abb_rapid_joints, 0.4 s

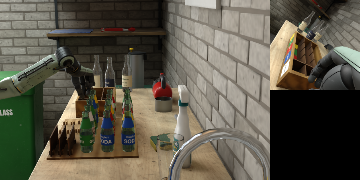R joints 64 12 107 41 -87 -52, 442 -395 1030, 23 -6 -97, 97 -5 23, 13, tips 19 40 149, 30 72 150, 9 72 150, -13 48 79. Torso joints 770. Base. Camera -1303 -1178 1466, 93 29 -22, 29 -96 -1
MoveAbsJ [64.3,11.7,107.3,40.9,-87.2,-51.8], vmax, fine, tool0;
g_MoveTo 12.6;
Set_thumb [19.4,40.4,148.6];
Set_index [30.4,72.0,149.8];
Set_middle [8.6,72.2,149.8];
Set_ring [-13.4,48.1,79.3];
Set_torso [769.6];
Set_base [0.0,0.0,0.0];

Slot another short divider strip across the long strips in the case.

MoveAbsJ [75.1,0.7,118.8,40.0,-82.7,-48.5], vmax, fine, tool0;
g_MoveTo 12.3;
Set_thumb [19.6,40.3,148.6];
Set_index [30.4,72.5,149.9];
Set_middle [8.6,72.6,149.9];
Set_ring [-13.4,48.1,78.8];
Set_base [0.1,0.0,0.0];
